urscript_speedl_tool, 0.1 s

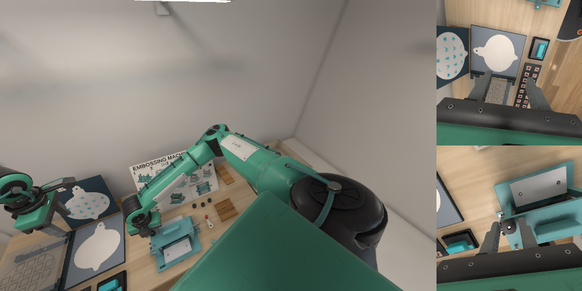R -277 707 246, 0 100 0, 95 0 33, 33. L -494 510 207, 0 100 0, 43 0 -90, 59. Base. Camera 843, 0 66 75, 100 0 0

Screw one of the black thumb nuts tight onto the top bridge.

speedl(in_tool([0.000, 0.000, 0.000, -0.01, -0.01, -1.10]), a=5) # right
rq_move(178) # right
speedl(in_tool([0.000, 0.000, 0.000, 0.00, 0.00, 0.00]), a=5) # left
rq_move(117) # left
set_base([0.000, 0.000, 0.00])
